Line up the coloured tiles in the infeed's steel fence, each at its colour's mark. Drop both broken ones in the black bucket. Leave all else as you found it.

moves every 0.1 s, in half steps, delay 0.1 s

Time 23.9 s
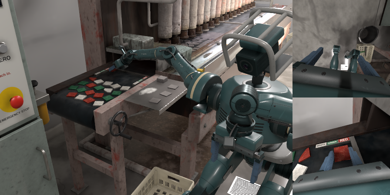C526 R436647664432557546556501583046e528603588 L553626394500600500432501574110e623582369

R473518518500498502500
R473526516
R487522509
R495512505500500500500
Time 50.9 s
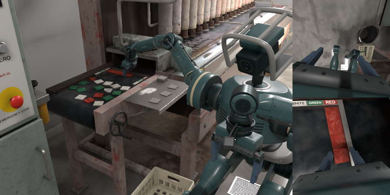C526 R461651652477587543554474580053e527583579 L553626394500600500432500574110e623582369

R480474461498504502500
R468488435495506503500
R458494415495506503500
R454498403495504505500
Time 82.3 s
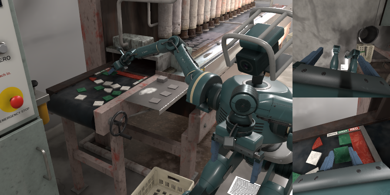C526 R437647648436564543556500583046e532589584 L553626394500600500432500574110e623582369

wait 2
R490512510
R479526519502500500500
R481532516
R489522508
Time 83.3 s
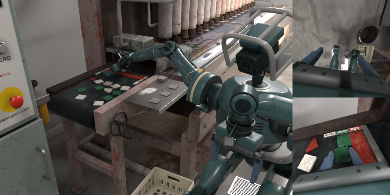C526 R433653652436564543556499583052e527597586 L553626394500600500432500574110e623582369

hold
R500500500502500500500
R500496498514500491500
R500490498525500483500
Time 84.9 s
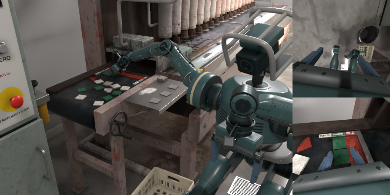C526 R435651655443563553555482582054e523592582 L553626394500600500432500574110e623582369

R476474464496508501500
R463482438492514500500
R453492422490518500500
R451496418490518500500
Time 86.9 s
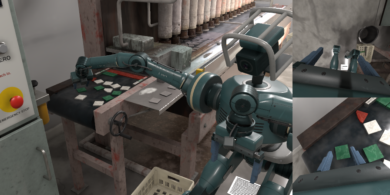C526 R400648595473579554589500545057e486596543 L553626394500600500432500574110e623582369

hold
R496512509
R493524516
R495532515500502500500
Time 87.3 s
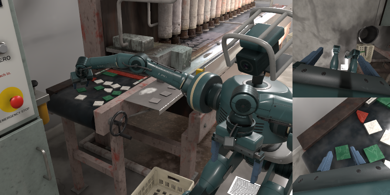C526 R400649597473579554589500545057e486597543 L553626394500600500432500574110e623582369

R497526507
hold
R500506500
hold
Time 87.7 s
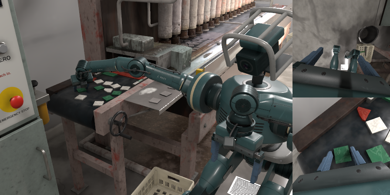C526 R399654598473579554590500544056e485602544 L553626394500600500432500574110e623582369

R500502500500500500485
hold
hold
hold
hold
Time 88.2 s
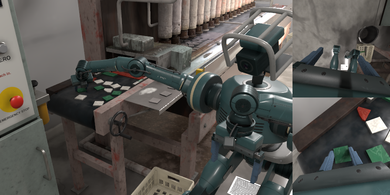C526 R399654598473579554590500544047e485602544 L553626394500600500432500574110e623582369

hold
R500488500
R503476504500498500500
R520468520500492500500
R541472539500486500500
R559480559500482500500
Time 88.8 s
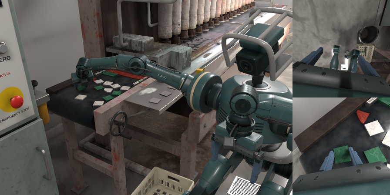C526 R401650599472579554589500546046e487597545 L553626394500600500432501574110e623582369

R572488573502480500500
R582494579500480500500
R584496579500480500500
R584498579500480500500
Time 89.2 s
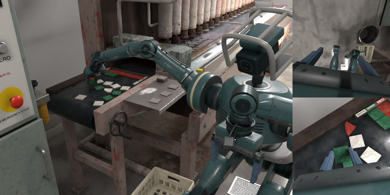C526 R414647613464579549581500559046e501583557 L553626394500600500432501574110e623582369

R584502579500480498500
R584500581500480498500
R584502579500480500500
R571502567500480500500
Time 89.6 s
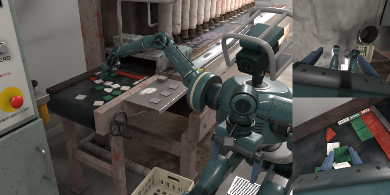C526 R432647629457579543571500570046e517579570 L553626394500600500432500574110e623582369

R556502554500480500500
R536502536500482498500
R522500520500484500500
R510500510500490500500
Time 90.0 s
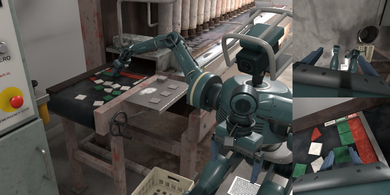C526 R444647641451579536560500580046e531583581 L553626394500600500432500574110e623582369

R505498505
R500500502500498500500
hold
R500500500
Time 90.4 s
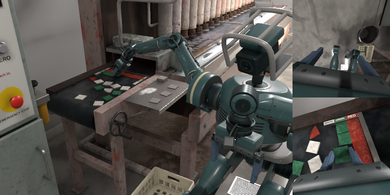C526 R445647642449579534556500583046e534585583 L553626394500600500432500574110e623582369

hold
hold
R498508502
R497522507502500500500
R496528509
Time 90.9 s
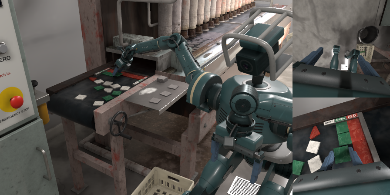C526 R445648642449579534556500583046e534586583 L553626394500600500432500574110e623582369

R495526507
R493516507
R487506509500500502510
R487500507500500502507
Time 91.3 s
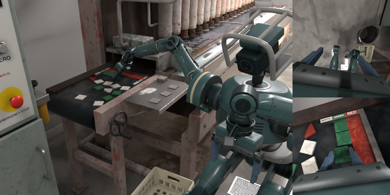C526 R444653644449579534556500583046e532589584 L553626394500600500432500574110e623582369

R493500504500500500500
R498496500509500492500
R499492496523500485500
R505492505525500485500
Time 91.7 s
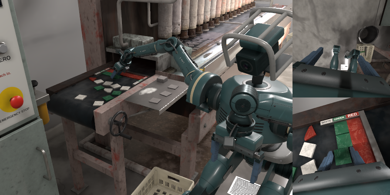C526 R443653645450579536556497583053e529589583 L553625394500600500432501574110e623582369

R517494525516500489500
R518496529507500494500
R511500514
hold
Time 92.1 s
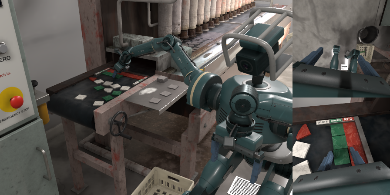C526 R445652648457578546555482582054e526586580 L553625394500600500432501574110e623582369

hold
R495486497
R491474486500502500503
R480472461494508499500
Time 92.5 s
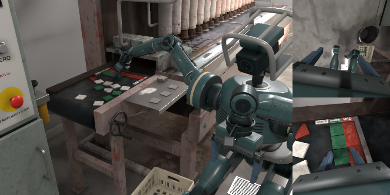C526 R445651648457578546555482582053e526586580 L553626394500600500432501574110e623582369

R470484435489514498500
R462494416485518499500
R459498408485518499500
R458500404485518499500
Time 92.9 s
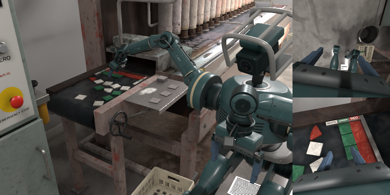C526 R440647637461581545562486578057e522580574 L553626394500600500432501574110e623582369

R458504403485518499500
R458506403485518499500
R458506406485516497500
R466506421485516497500
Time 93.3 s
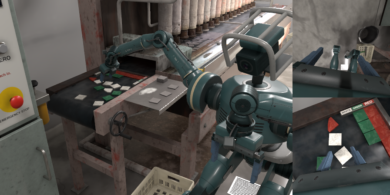C526 R431648617468585541571493570057e513576564 L553626394500600500432501574110e623582369

R473504440485516499500
R482502461488514500500
R489502478490512500500
R496502489
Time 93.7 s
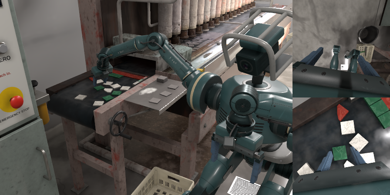C526 R425648603474590536579499561057e507577559 L553626394500600500432501574110e623582369

hold
R500498498500500500500
hold
hold
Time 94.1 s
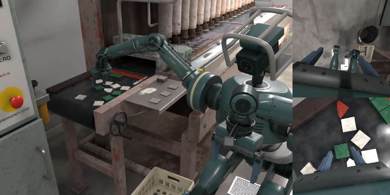C526 R424649602475591534581500559057e506578558 L553626394500600500432500574110e623582369

hold
R494512509
R489524517
R492530512
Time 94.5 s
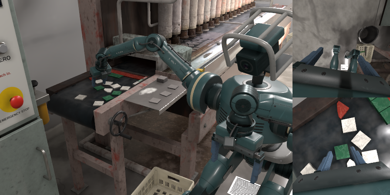C526 R424650603475591534581500559057e506578559 L553626394500600500432500574110e623582369

R497524505
R500512500
hold
hold
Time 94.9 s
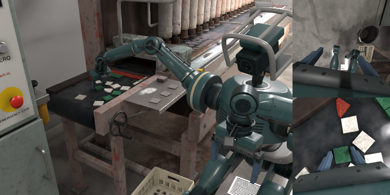C526 R423654604475591534581500559057e504581560 L553626394500600500432500574110e623582369

R500500500500500500485
hold
hold
hold
hold
